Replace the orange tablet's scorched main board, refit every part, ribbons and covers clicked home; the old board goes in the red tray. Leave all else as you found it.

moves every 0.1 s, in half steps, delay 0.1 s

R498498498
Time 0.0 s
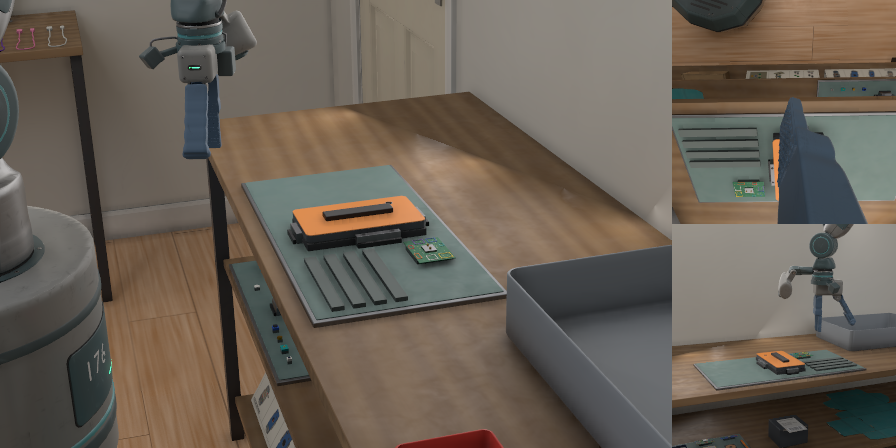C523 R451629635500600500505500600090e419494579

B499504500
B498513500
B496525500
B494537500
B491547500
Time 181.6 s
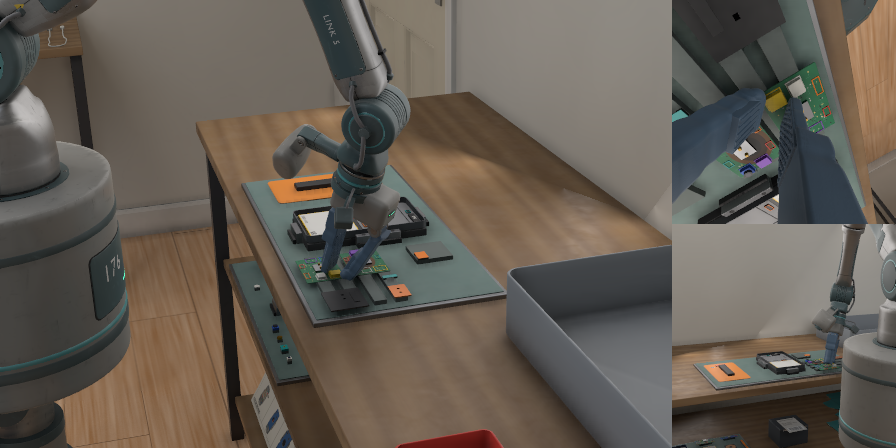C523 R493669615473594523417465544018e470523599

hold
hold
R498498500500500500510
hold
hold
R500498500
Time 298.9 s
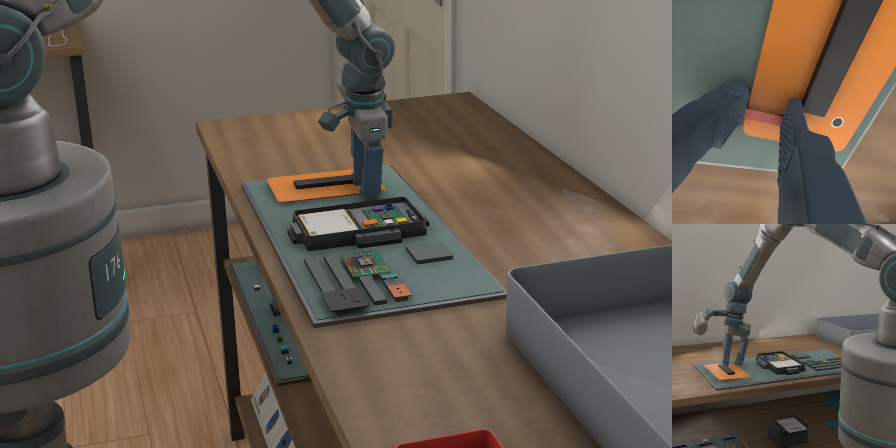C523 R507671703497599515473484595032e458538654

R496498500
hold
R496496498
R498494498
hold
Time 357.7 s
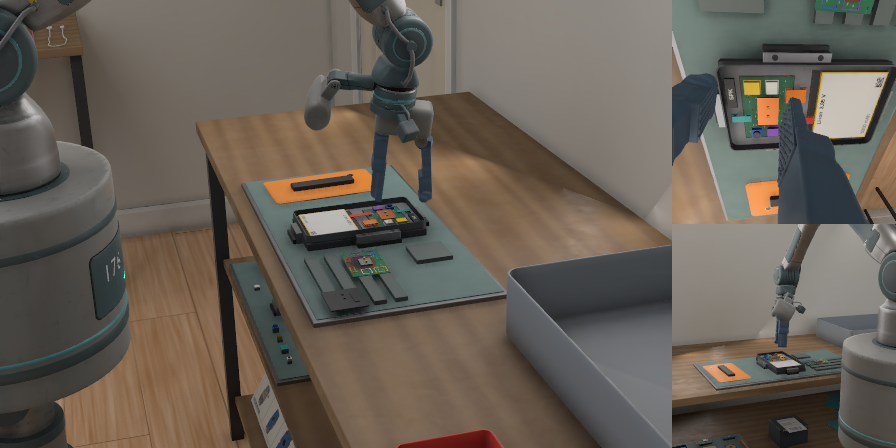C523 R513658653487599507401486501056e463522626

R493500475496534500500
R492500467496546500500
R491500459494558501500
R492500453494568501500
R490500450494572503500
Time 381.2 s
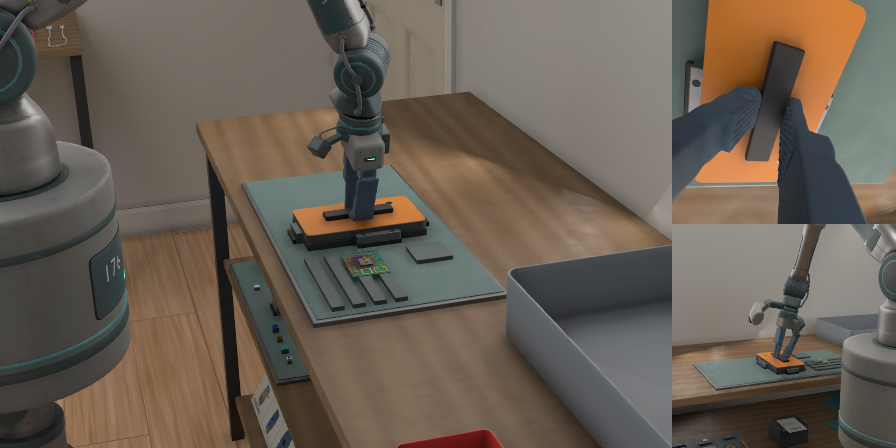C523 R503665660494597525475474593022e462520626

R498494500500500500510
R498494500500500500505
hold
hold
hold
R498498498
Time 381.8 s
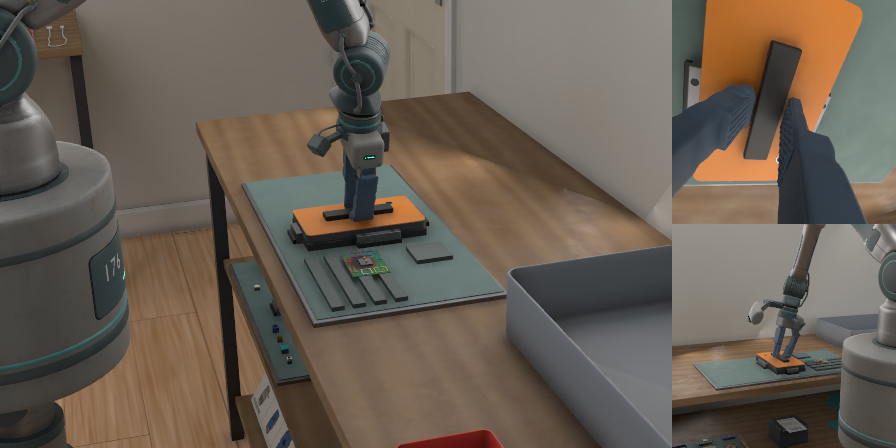C523 R503665660494597525475474593027e462520626

hold
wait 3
R498492498
R498488498500500500504
R497482496500496500500
R495478489498490500500
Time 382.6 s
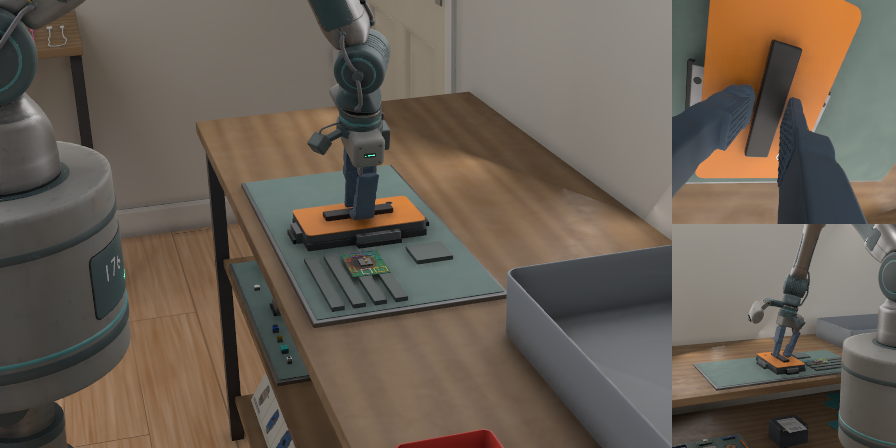C523 R503663660493597525475474593027e461519626

R495482475496476498500
R495490461494460497500
R494496449492446497500
R493498441491436495500
R492498436491434493500
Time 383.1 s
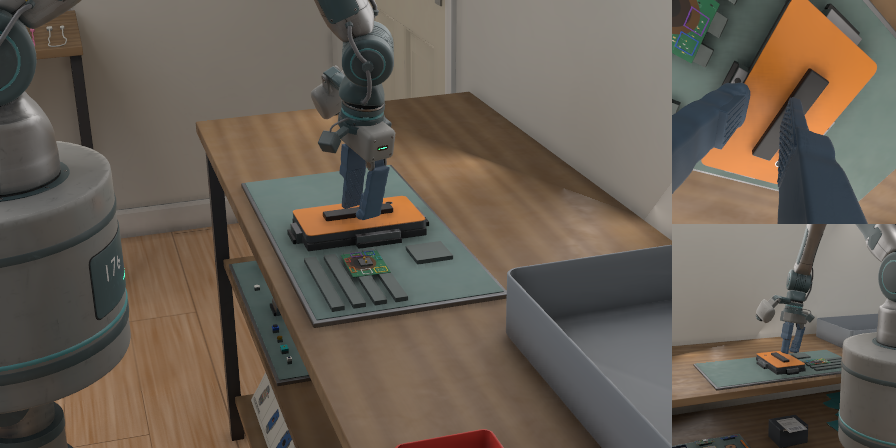C523 R502661650489598517443480580031e461517623

R492498436491434493500
R492498436493434491500
R492496438493434489500
R492496438495434489500
R494498439495434489500
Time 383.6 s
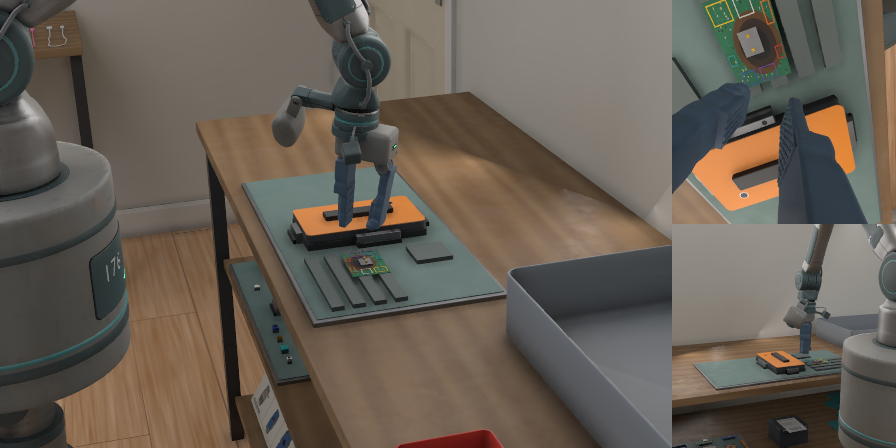C523 R500661635490599504408489537031e460514619

R493500441497436490500
R493502445499442492500
R493516459499458494500
R495530473499474496500
R497530490498488498500
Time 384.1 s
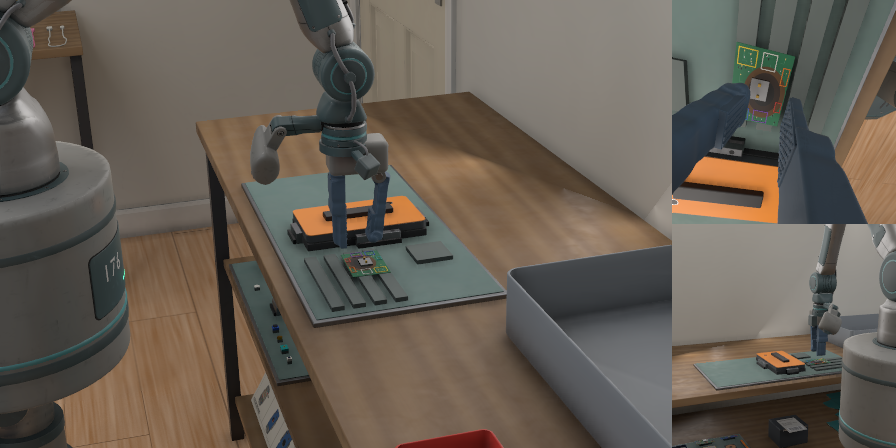C523 R498662621498600500402498483031e459512612

R499520496
R498508500
hold
hold
hold
R498506498
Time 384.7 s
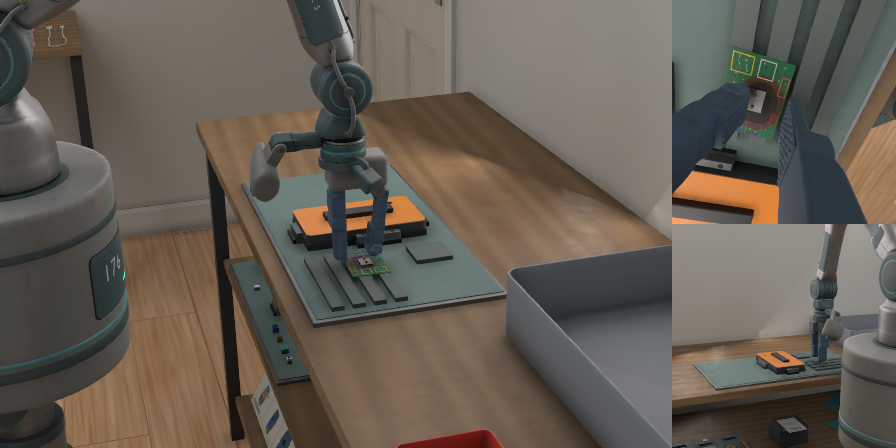C523 R498668619499600499403499478031e462515612

R498514498
R498512500
R498506500
R498502500
R500500498
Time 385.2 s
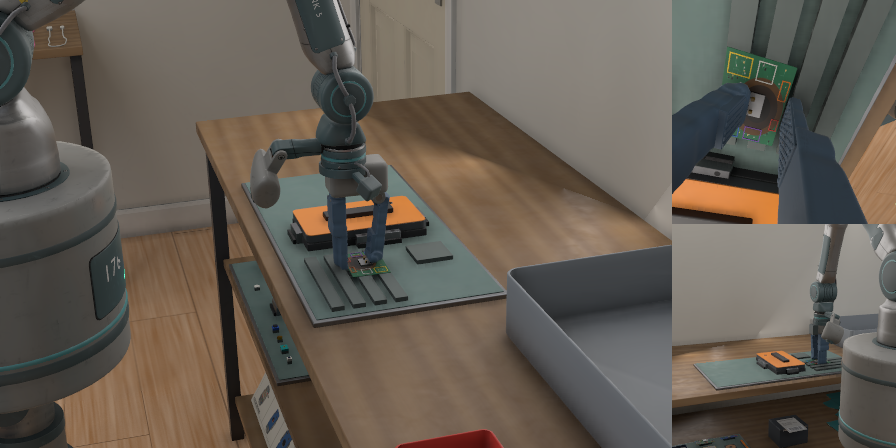C523 R498670619499600499403499478031e464518613

R500502498
hold
R498502500
hold
R498502500500500500490
R498502500500500500490
R498502500500500500490
hold
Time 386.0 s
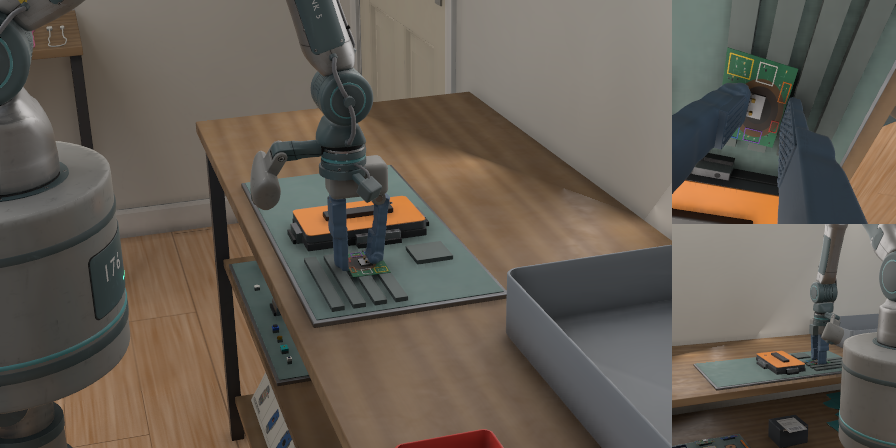C523 R499671619499600499403499478031e464518613

hold
R496502500500500502495
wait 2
R496500500
R498496500500500500500
R498492498
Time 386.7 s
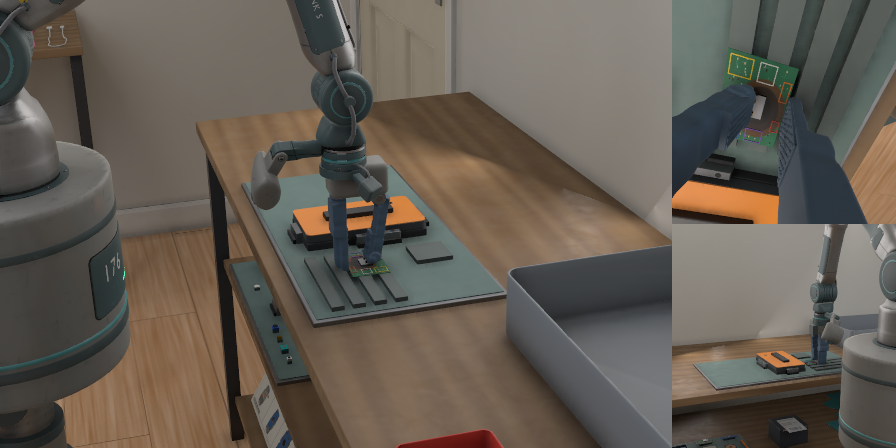C523 R499671619499600499403499478027e464518613

R498486498
R496478500
R498468498500502498500
R501452488500510500500
R503440472500520500500
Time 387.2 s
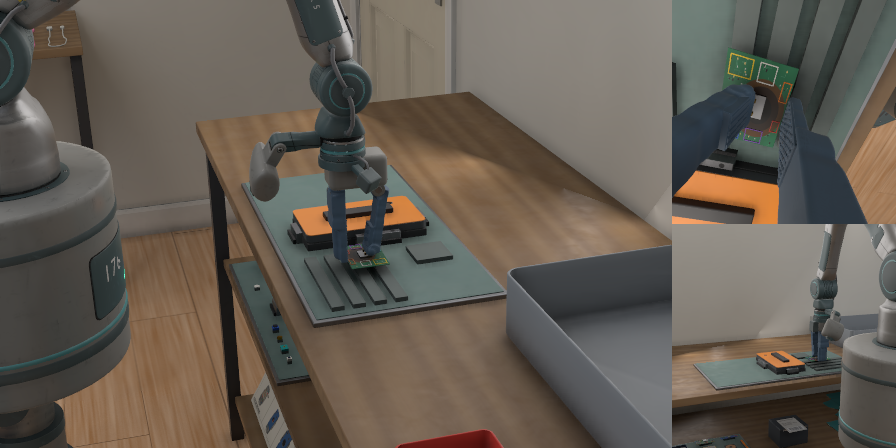C523 R499666619500600499402500478027e461514612

R510436449500538500500
R515440429500554500500
R518448422502560500500
R518452422500562500500
R518454422500562502500
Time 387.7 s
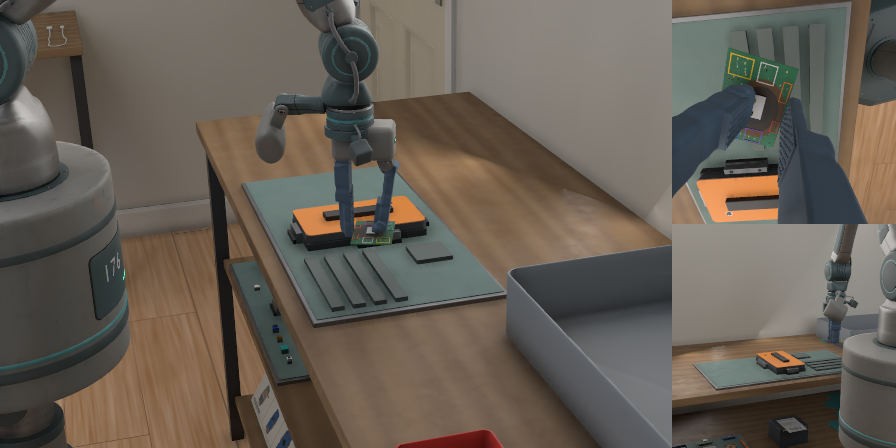C523 R502651605500600500401500517027e453505601

R518454420500562500500
R519456416500560500500
R521458414498560500500
R521468410498558500500
R522476406498556500500
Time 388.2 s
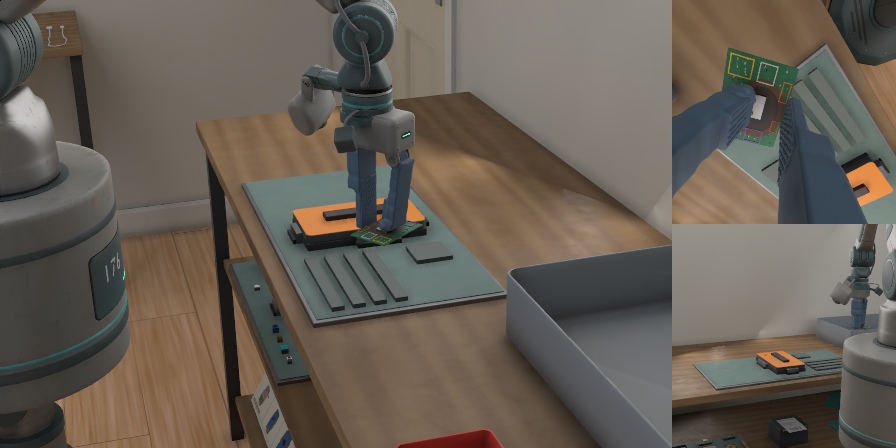C523 R507639582499600501428498569027e448501589

R522482404500554500500
R522484404500552500500
R522484404498552500500
R524484404498550500500
R521486416498544500500
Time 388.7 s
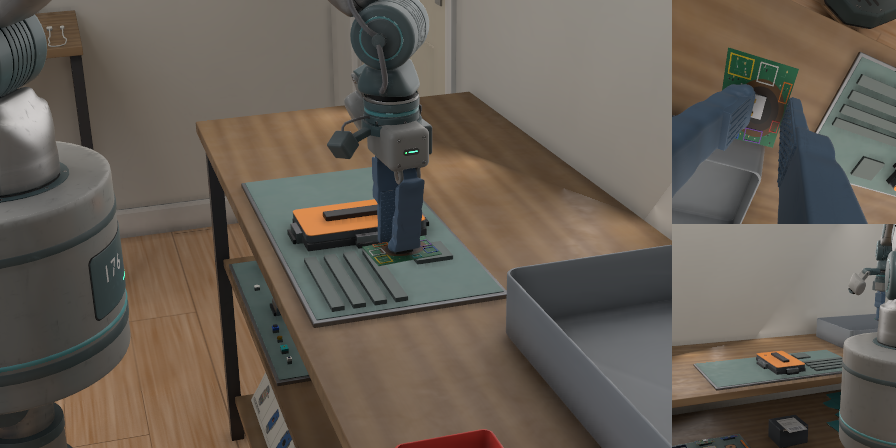C523 R514634556499600502472498596027e449503576

R517488430498538500500
R510490449498530500500
R506492465498520498500
R502494482498510498500
R500496496
